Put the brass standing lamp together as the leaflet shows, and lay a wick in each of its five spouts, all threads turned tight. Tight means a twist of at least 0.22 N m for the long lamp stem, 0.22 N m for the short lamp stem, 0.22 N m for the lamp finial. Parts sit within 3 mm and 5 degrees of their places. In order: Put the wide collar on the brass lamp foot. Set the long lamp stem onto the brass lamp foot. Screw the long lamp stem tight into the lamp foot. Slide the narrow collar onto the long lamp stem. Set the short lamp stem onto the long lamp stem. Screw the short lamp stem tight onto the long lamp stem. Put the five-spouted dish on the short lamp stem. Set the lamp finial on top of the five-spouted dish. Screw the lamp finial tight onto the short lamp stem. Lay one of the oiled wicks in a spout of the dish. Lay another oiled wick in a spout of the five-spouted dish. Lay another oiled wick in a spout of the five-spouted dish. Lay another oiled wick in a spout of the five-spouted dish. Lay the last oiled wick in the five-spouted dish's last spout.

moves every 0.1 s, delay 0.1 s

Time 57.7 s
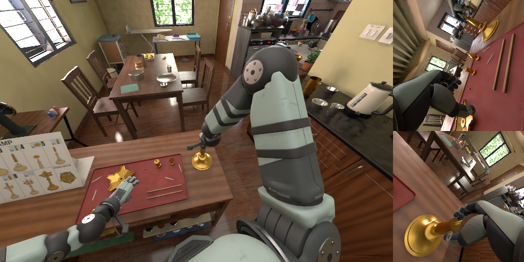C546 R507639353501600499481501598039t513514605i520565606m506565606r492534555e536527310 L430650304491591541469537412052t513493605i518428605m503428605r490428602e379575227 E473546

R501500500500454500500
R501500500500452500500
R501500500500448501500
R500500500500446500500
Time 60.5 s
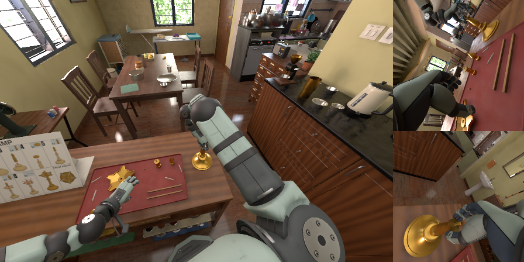C546 R508639353500600500573500432029t513518605i520560606m505559606r492534556e508557317 L430650304491591541469537412052t513493605i518428605m503428605r490428602e379575227 E473546

Rt500504500i500494500m500494500
Rt500501500i500498500m500498499
Rt500508498i500496498m500495497r500500499
Rt501515495i499493497m500493496r500500497
Rt501518494i499492497m499491496
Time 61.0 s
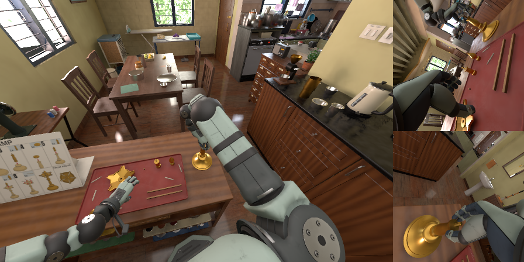C546 R508639353500600500573500432023t513520605i520555605m506556606r492534555e508557317 L430650304491591541469537412052t513493605i518428605m503428605r490428602e379575227 E473546

R502500499500513500500t501517495
R502500498500533500500i499491498m499490497r500500498
R502500498500548501500r500500498
R502500499500552501500r500500498
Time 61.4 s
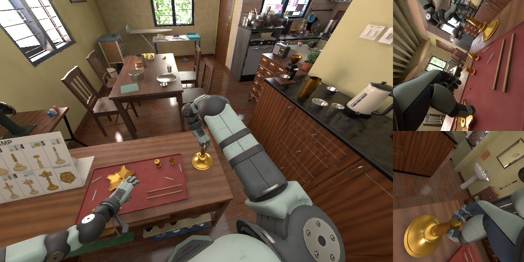C546 R508639353500600500549500413021t513521604i521555605m505555605r492534552e521556323 L430650304491591541469537412052t513493605i518428605m503428605r490428602e379575227 E473546

R502500499500554501500
R501500498500554501500t503517495r500500498
R501500499500554501500
R501501499500554501500
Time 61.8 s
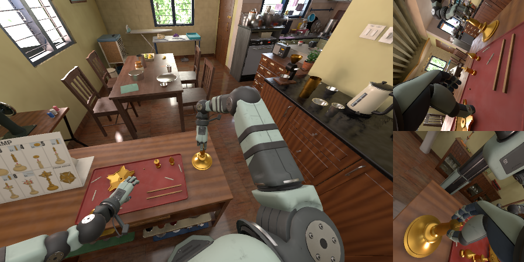C546 R507639353500600500472500404021t512521604i521554605m504555606r492534550e539551326 L430650304491591541469537412052t513493605i518428605m503428605r490428602e379575227 E473546

R501501499500553500500r500501498
R501501499500553500500
R501501499500554500500e531479487
R502501499500554500500
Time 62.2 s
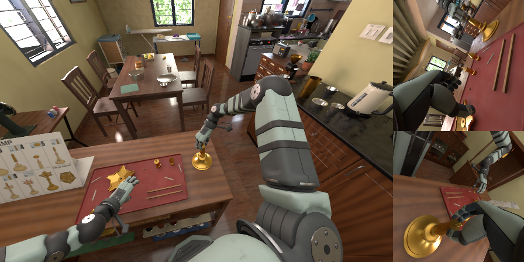C546 R507639353500600500418500443021t512522604i521554605m504555606r492535548e549544323 L430650304491591541469537412052t513493605i518428605m503428605r490428602e379575227 E473546

R502501499500554500500i498492497r499501499
R502501499500553500500
R502501499500553500500
R502501499500553500500
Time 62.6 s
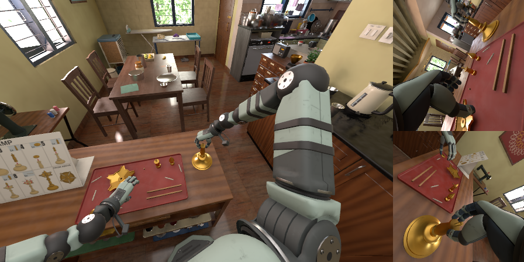C546 R507639353500600500402500519021t512522604i520554605m504555606r491536547e559535316 L430650304491591541469537412052t513493605i518428605m503428605r490428602e379574227 E473546

R502500499500551500500
R502500498500549499500e471488495
R502500498500546499500
R502500498500544500500
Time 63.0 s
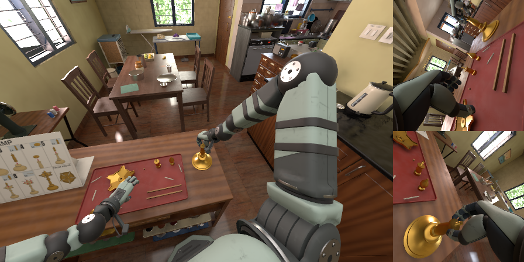C546 R507639353500600499441500581021t513522604i520555605m504556606r491536547e553529313 L430650304491591541469537412052t513493605i518428605m503428605r490428602e379574227 E473546

R502500498500543500500
R502500498500545499500
R502499498499549499500t501515496i498489497m501489495
R502499499500552500500
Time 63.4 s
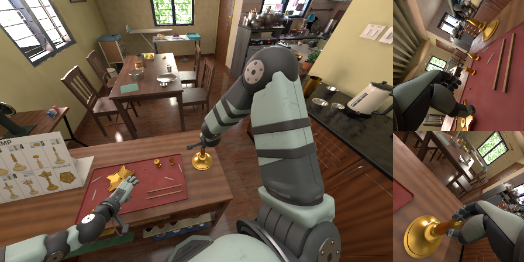C546 R508639353500600500510500599021t514522604i520556605m505556606r491536547e526528308 L430650304491591541469537412052t513493605i518428605m503428605r490428602e379574227 E473546

R502499499500553500500
R502499498500554500500i498490497m499491496
R502499498499554500500
R502499498499554500500t500509498i499495499m500495498
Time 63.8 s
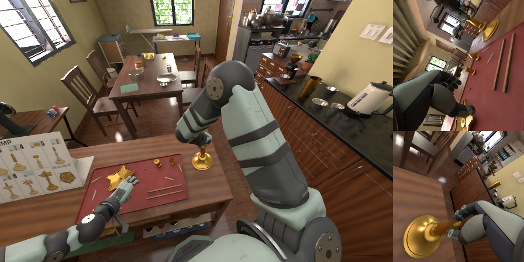C546 R508639353500600500577500564021t514521604i520555605m506555605r491536547e513536309 L430650304491591541469537412052t513493605i518428605m503428605r490428602e379574227 E473546

R502499498500554500500t499500500i501500500m501500500
R501499498500542500500t500499500i500501500m501501500
R501499498500520500500i500501500m500501500
R501499498500493500500t501500500i499501500m500501500
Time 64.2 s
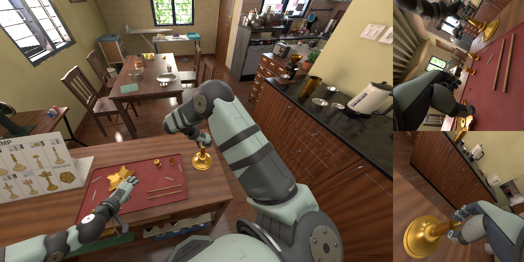C546 R508639353500600500600500502025t513519605i521556605m506557606r491536547e509544312 L430650304491591541469537412052t513493605i518428605m503428605r490428602e379574226 E473546

R501500499500468500500t501500500i500501500m500501500
R501500499500452500500t501496500i500506500m500505500
R501500499500446500500t500493500i500508500m500508500r500499504
R501499499500446500500t499494500m499507500
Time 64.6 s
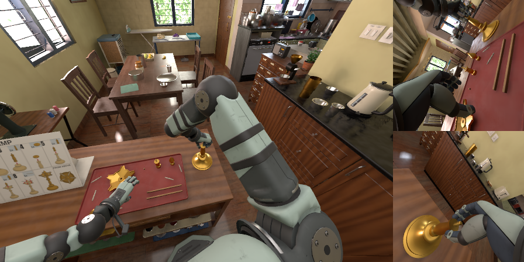C546 R508639353500600500592500540028t514518605i521558606m506558606r491536547e511538310 L430650304491591541469537412052t513493605i518428605m503428605r490428602e379574227 E473546

R501500499500446500500t499498500r501499504e524481498
R501500500500447500500r501499505
R501500500500448500500
R502500500501450500500r500500503e544491507
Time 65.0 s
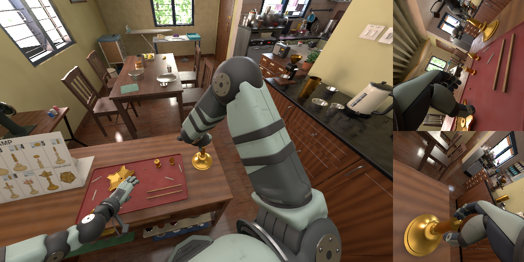C546 R508639353500600499536501593039t513513605i520565606m505565606r492534552e521530309 L430650304491591541469537412052t513493605i518428605m503428605r490428602e379574227 E473546

R502500499501453501500r500500502
R501499499500456501500
R501500500500456500500
R501500501501455500500
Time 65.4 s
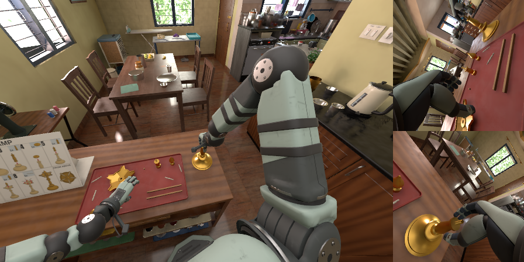C546 R507639353500600499461501592039t513514605i520565606m505565606r492534555e547528312 L430650304491591541469537412052t513493605i518428605m503428605r490428602e379574227 E473546

R501500501500453500500
R501500500500450500500
R501500499500446500500
R500499500500446500500
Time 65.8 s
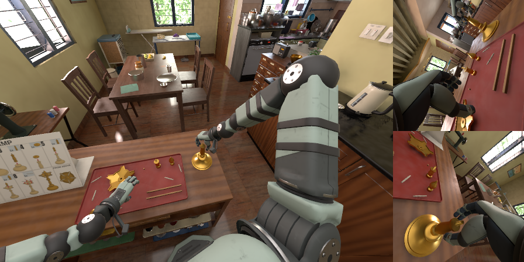C546 R507639353501600500415501553039t513514605i520565606m505565606r492534556e558532314 L430650304491591541469537412052t513493605i518428605m503428605r490428602e378574227 E473546

R501499500500446500500
R501500499501446500500
R501500499501446500500
R500499498500446499500
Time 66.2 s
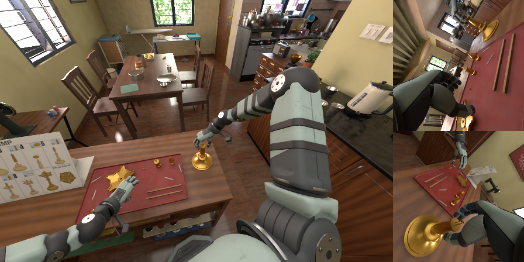C546 R507639353500600500403500477039t513514605i520565606m505565606r492534556e555540320 L430650304490591541469537412052t513493605i518428605m503428605r490428602e379574227 E473546

R500499498500447499500
R500499498500446499500
R501500498500447499500
R501499498500447499500
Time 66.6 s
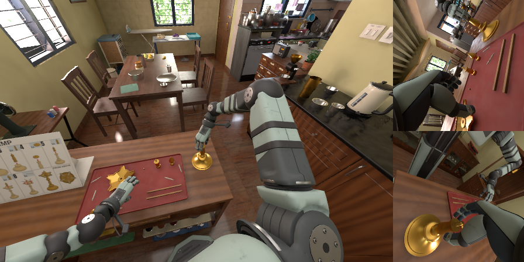C546 R507639353500600501457501410039t513514605i520565606m505565606r492534556e538551325 L430650304491591541469537412052t513493605i518428605m503428605r490428602e379574227 E473546

R501499498500447499500
R500499498500446499500
R500499498500447499500
R500500499500449499500
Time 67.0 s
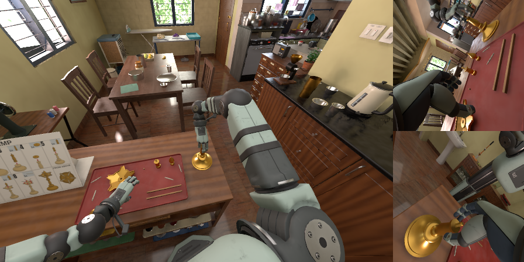C546 R508639353500600500524500403039t513514605i520565606m505565606r492534556e525555324 L430650304491591541469537412052t513493605i518428605m503428605r490428602e379574227 E473546

R501499499500458499500
R501499498500478500500
hold
R503500499
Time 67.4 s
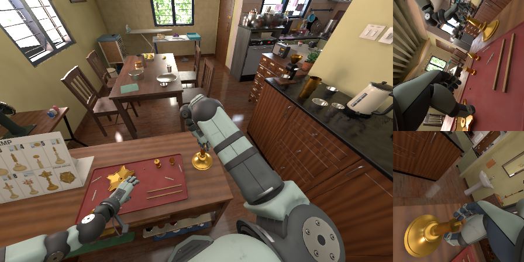C546 R508639353500600500573500432039t513514605i520565606m505565606r492534556e508558318 L430650304491591541469537412052t513493605i518428605m503428605r490428602e379574227 E473546

hold
hold
R502499498
R502499498t499502500i499498500m500498500
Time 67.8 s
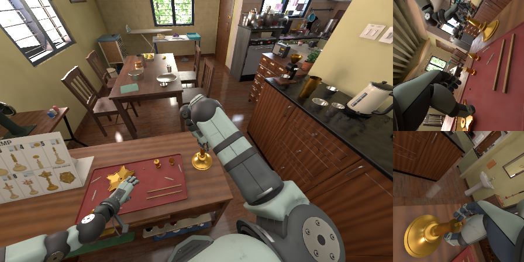C546 R507639353500600500573500432039t513514605i520565606m505565606r492534556e508558318 L430650304491591541469537412052t513493605i518428605m503428605r490428602e379574227 E473546

Rt499505500i499494500m500494500
Rt500505500
Rt500505500i500494500m500494500
Rt500505500i500494500m500494500
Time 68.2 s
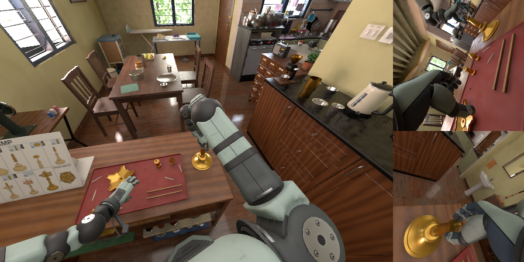C546 R508639353500600500573500432031t512517605i520560606m505561606r492534556e508558318 L430650304491591541469537412052t513493605i518428605m503428605r490428602e379574227 E473546

Rt500505500i500494500m500494500
Rt500499500i500494500m500494500
Rt500504499i500498499m500497498
Rt501511497i499496498m500495497r500500498
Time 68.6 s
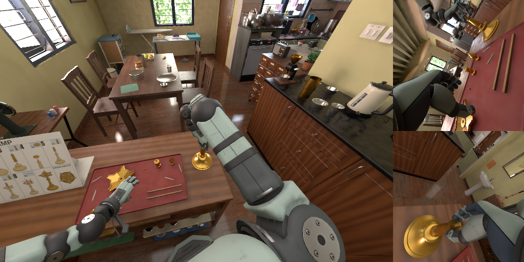C546 R508639353500600500573500432024t513519605i520554606m505555607r492534556e508558318 L430650304491591541469537412052t513493605i518428605m503428605r490428602e379574227 E473546

Rt502519495i499493497m500493496
R501500499500502500500t501519495i499492498m500492497r500500497
R502500499500519500500m499491497e524496512
R502500498500539501500r500500498
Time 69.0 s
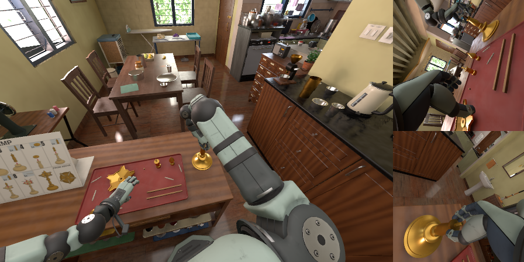C546 R508639353500600500570500429021t513521604i520554605m506556605r492534553e512557319 L430650304491591541469537412052t513493605i518428605m503428605r490428602e379574227 E473546

R502500498500550501500t502517495i499491497r500500498
R502500499500553501500r500500498
R501500499500553500500
R501500499500554500500t504517495i498493498m500490496r500500498
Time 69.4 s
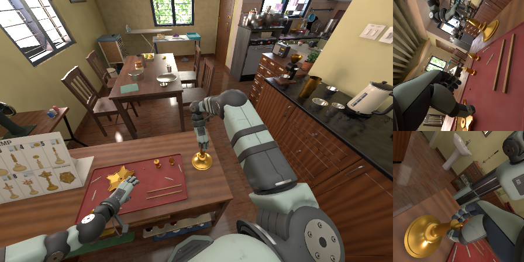C546 R508639353500600500516500401021t511521604i520553605m505556606r492534551e527554325 L430650304491591541469537412052t513493605i518428605m503428605r490428602e379574226 E473546

R501500499500554501500
R501500500500554501500
R501500500500554501500i499491497r500501498
R502501500500554500500
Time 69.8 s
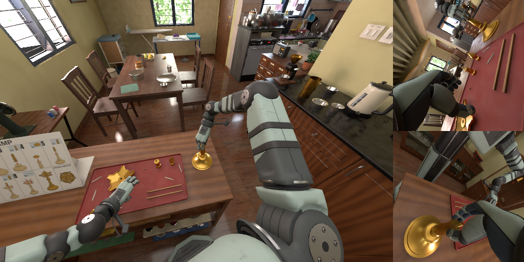C546 R507639353500600499434500425021t513522604i520555605m505556606r492534549e547546324 L430650304491591541469537412052t513493605i518428605m503428605r490428602e379574227 E473546

R502501500500554500500
R502501500501554500500
R502501500501554500500t501516495r499501499
R502500500500554500500e515484487
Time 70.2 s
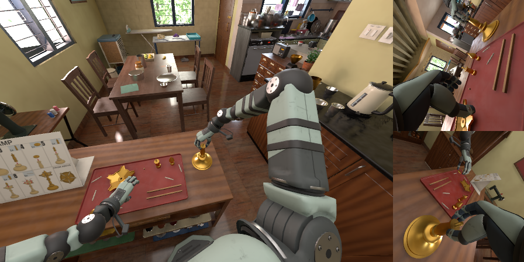C546 R507639353500600500401500485021t513522604i521554605m505556606r492535547e556539319 L430650304491591541469537412052t513493605i518428605m503428605r490428602e379574227 E473546

R502500500500554500500
R502500500500553500500
R503500499500551500500
R503500499500547500500e469489496
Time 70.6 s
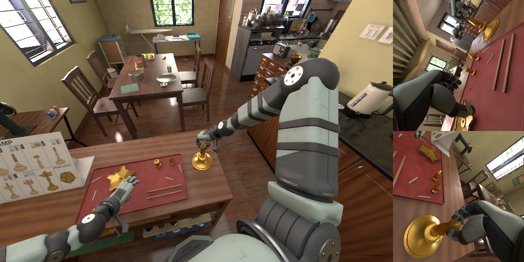C546 R507639353500600499426500567021t513522604i521554605m505556606r491536547e555531314 L430650304491591541469537412052t513493605i518428605m503428605r490428602e379575227 E473546

R503500499500545499500
R503500499500545499500
R503499499500546499500
R503499499500548500500
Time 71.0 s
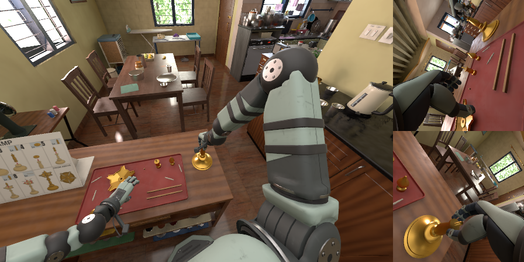C546 R507639353500600499483500598021t513522604i521555605m505556606r491536547e535527311 L430650304491591541469537412052t513493605i518428605m503428605r490428602e379575227 E473546

R503499499500551500500
R503499499500552499500
R503499499500553499500
R503499499500554500500
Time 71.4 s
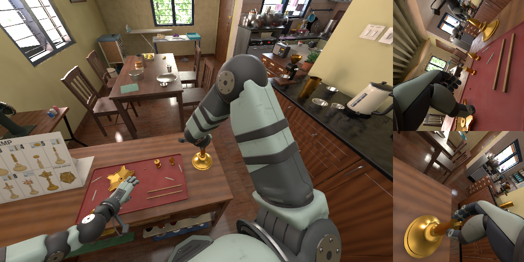C546 R508640353500600500553500585021t514522604i521555605m505555605r491536547e516533308 L430650304491591541469537412052t513493605i518428605m503428605r490428602e379575227 E473546

R503499499500555501500t500513497i498492498m500493497
R503498499500555500500t500505499i499497499m500497499
R502498498500552500500t500501500i500501500m500501500
R501499498500534500500t500501500
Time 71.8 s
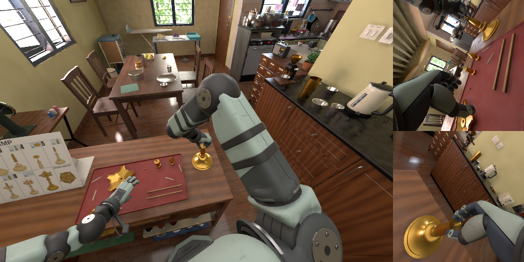C546 R508639353500600500598500521022t513520605i521554605m505555605r491536547e510543312 L430650304491591541469537412052t513493605i518428605m503428605r490428602e379575227 E473546

R501499498500510501500t501500500i500502500m500501500
R502499499500482500500m500501500
R502499499500459500500t501498500i500503500m500503500
R501499498500448500500t500494499i500507500m500507500r500499502
